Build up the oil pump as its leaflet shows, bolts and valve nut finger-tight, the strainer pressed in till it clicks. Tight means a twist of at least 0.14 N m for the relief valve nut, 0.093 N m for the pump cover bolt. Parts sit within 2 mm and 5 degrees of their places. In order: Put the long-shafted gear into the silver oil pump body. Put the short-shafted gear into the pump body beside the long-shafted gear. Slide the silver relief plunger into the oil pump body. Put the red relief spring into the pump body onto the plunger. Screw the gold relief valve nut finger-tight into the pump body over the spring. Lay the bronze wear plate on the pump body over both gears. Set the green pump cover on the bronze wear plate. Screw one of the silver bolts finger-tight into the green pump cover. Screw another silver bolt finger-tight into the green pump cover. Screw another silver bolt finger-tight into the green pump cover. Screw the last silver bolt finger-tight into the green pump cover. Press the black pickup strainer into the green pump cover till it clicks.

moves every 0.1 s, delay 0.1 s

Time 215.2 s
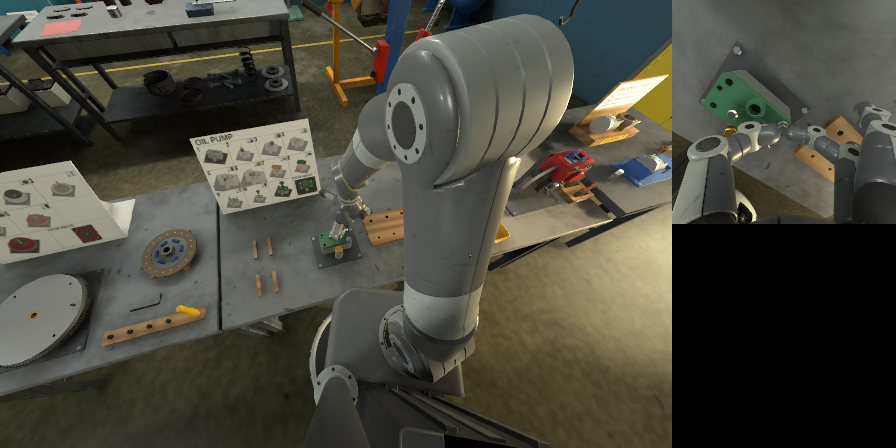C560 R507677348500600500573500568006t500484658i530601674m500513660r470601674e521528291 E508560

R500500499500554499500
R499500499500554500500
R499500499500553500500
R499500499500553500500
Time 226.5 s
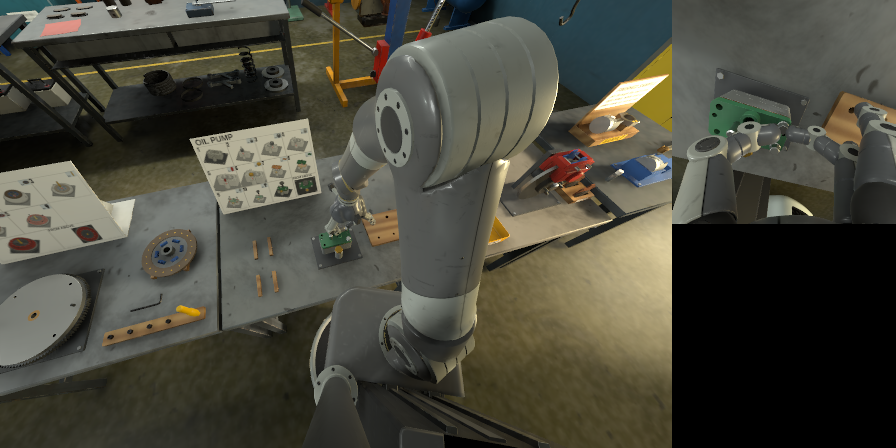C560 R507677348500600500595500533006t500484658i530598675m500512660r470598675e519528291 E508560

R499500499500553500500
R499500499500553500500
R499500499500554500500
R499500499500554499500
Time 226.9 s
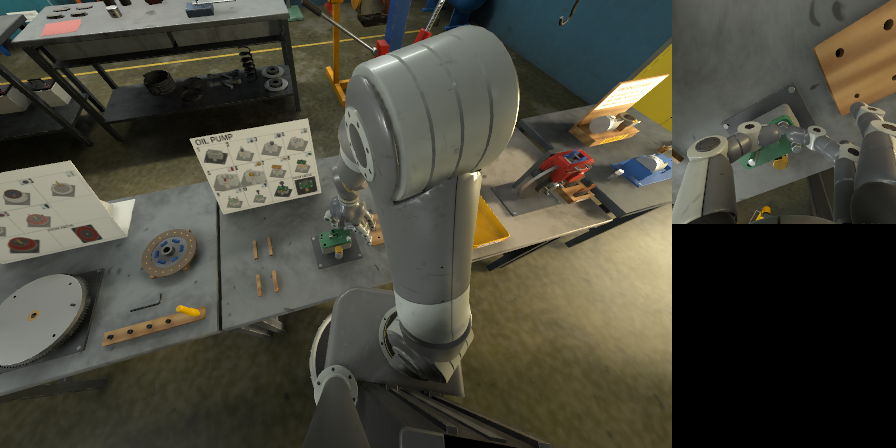C560 R507677347499600500588500452006t500484658i530595676m500512660r470595676e512529288 E508560

R498500500500553499500
R498500500500549500500
R498500500500530500500
hold
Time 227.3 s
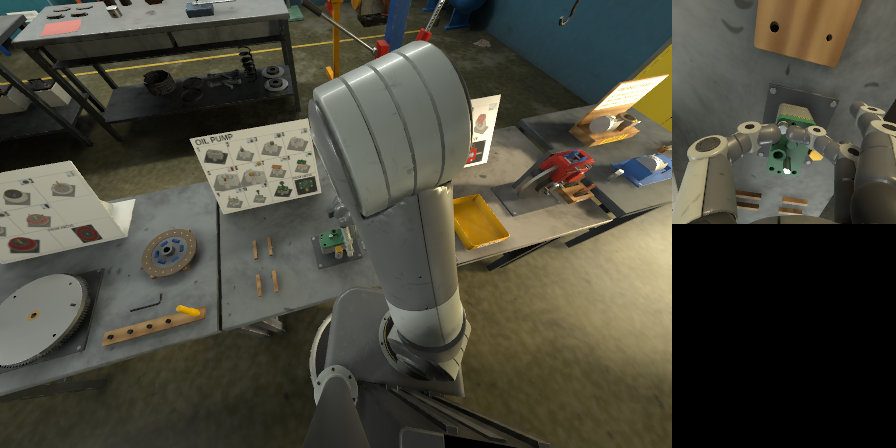C560 R507677347500600500530500405006t500484658i530595676m500512660r470595676e506531286 E508560

R499500500500501500500
hold
Rt500504498m500492496
R499500500500498500500t500501499m500497498
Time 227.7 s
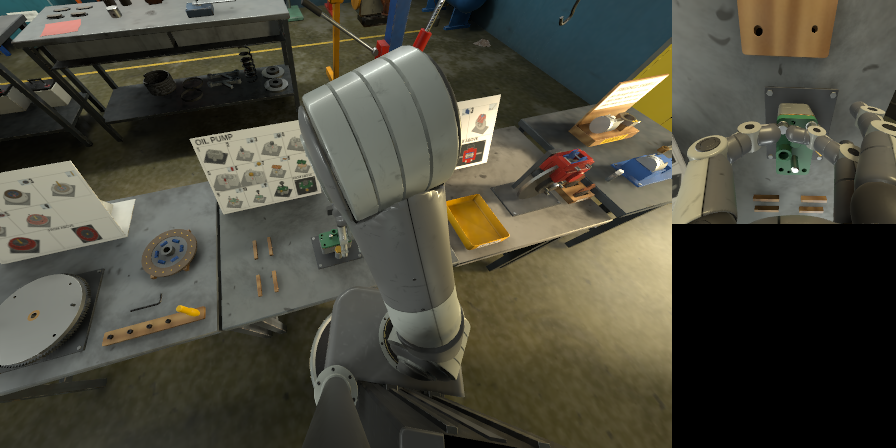C560 R507677347500600500526500403006t500484658i530595676m500512660r470595676e506531286 E508560

R499500500500494500500t500499500m500501500
R499500500500475500500t500498500m500502500
R500500501500455500500t500496500m500504500
R501500501500447500500m500504500
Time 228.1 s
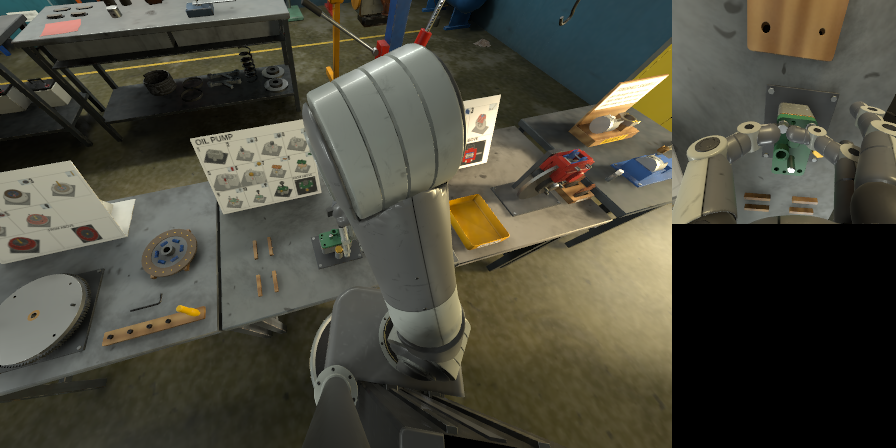C560 R507677347500600500550500414008t500483658i530595676m500514661r470595676e509530287 E508560

R500500500500446500500i500502499m500504500r500502499
R500500500500447500500t500499500i500514493m500502500r500514493
R501500500500447500500i500517491r500517491
R500500500500447500500i500521488r500521488
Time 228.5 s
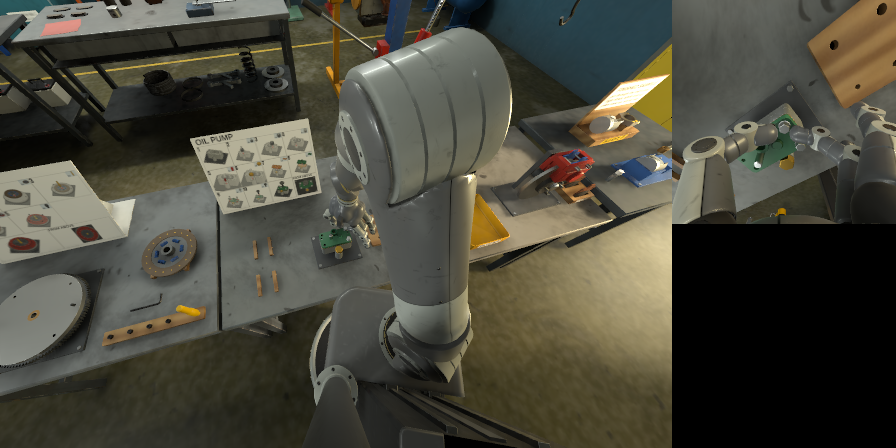C560 R507677348500600500598500480015t500480658i530601673m500518661r470601673e516529289 E508560

R500499500500446500500i500515490r500515490
R500499500499446500500i500512490r500512490
R500500501499447500500i500507494r500507494
R500500501500447501500
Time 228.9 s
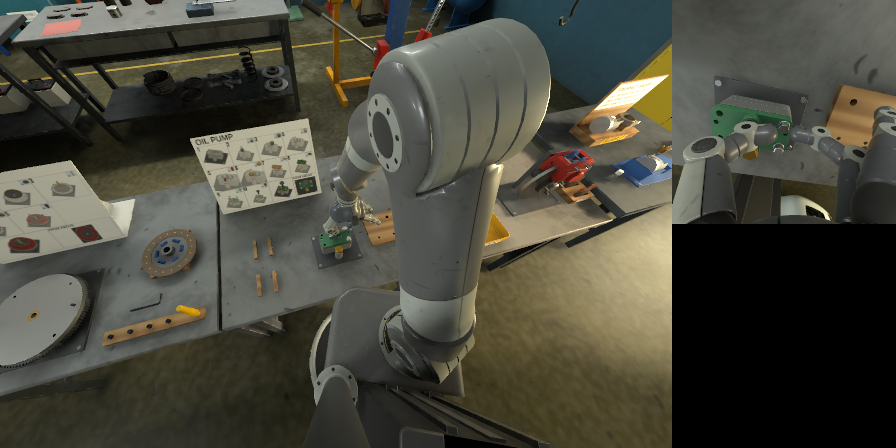C560 R507677348501600500580499559015t500480658i530620661m500518661r470620661e521528291 E508560

R500500500500447501500i500503498r500503498
R500500499500447500500i500501499r500501499
R500500500500446500500
R500500500500446500500
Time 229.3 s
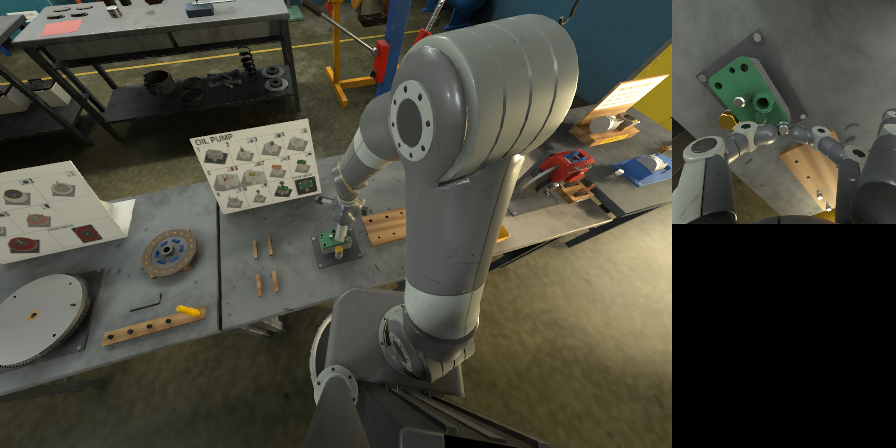C560 R506677348500600500510500600015t500480658i530624658m500518661r470624658e526528293 E508560

R500500500500447500500
R500500500500447500500
R500500500500451500500
R500500500500470500500
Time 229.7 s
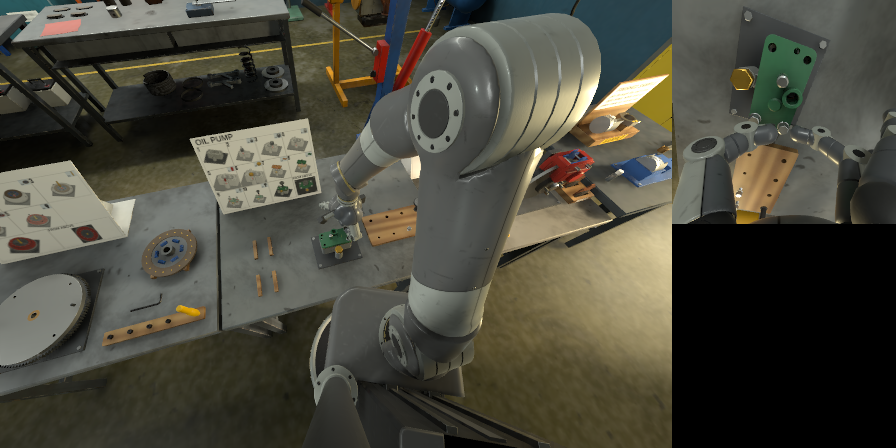C560 R506677348500600501427499568015t500480658i530624657m500518661r470624657e531528295 E508560

hold
R500500500499499500500
hold
R500500500500501500500
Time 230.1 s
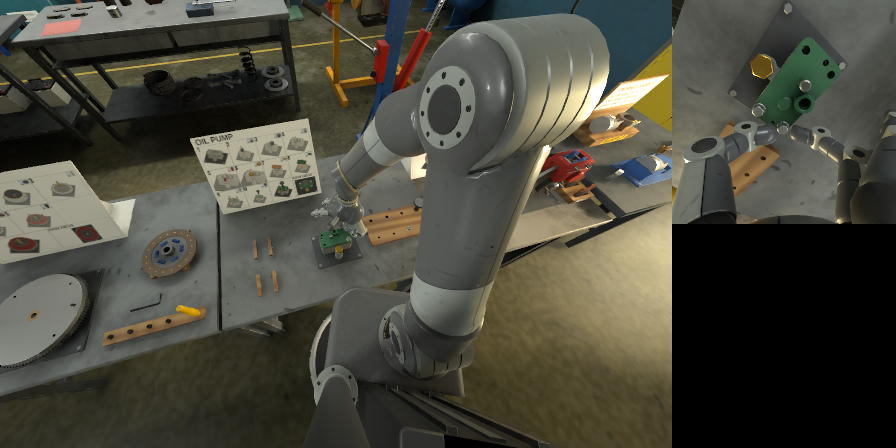C560 R506677348500600500421500561015t500480658i530624657m500518661r470624657e531528296 E508560

hold
hold
R500500500500477500500t500504500m500495500
R500500500500457500500t500505500
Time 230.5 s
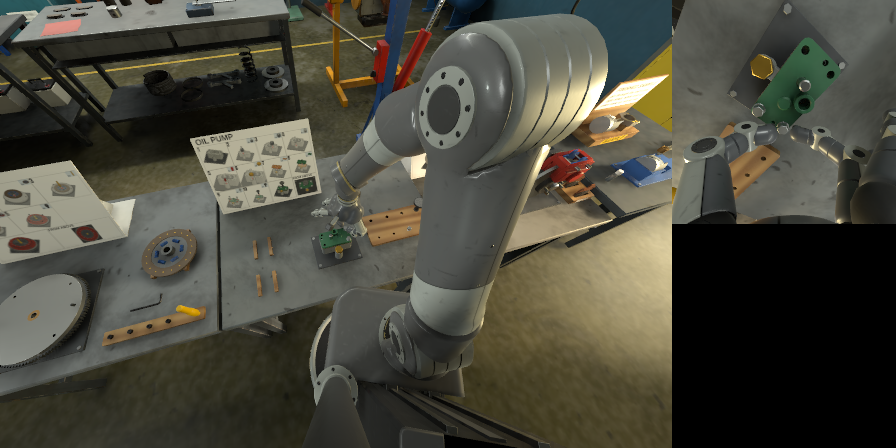C560 R506677348500600500413500550014t500480658i530624657m500517660r470624657e532528296 E508560

R501500500500470500500t500505500m500494500
R500500500500491500500t500504500m500494500
Rt500499500m500494500
R500500500500505500500t500500499m500498498
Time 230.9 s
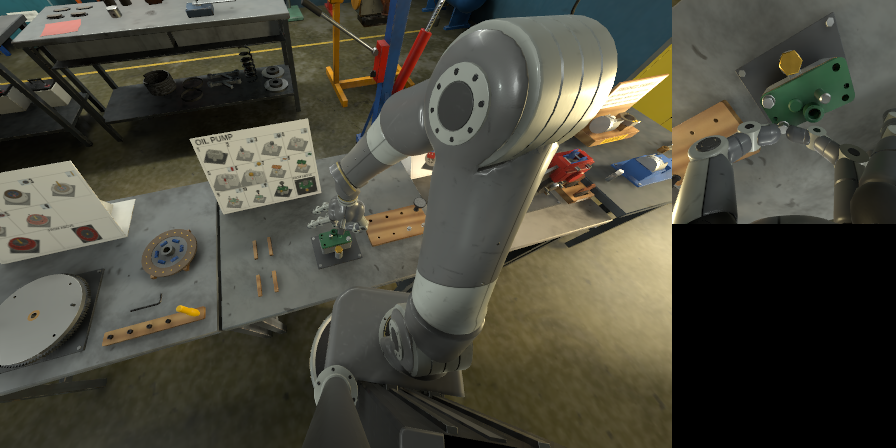C560 R506677348500600500403500525006t500483659i530624657m500512661r470624657e534528296 E508560

R500500500500524500500t500503497i500496504m500495496r500496504
R501500500500544500500t500506496i500493506m500492494r500493506
R501500500500553500500i500493506m500491494r500493506
R500500500500554500500t500507496i500492506m500490494r500492506
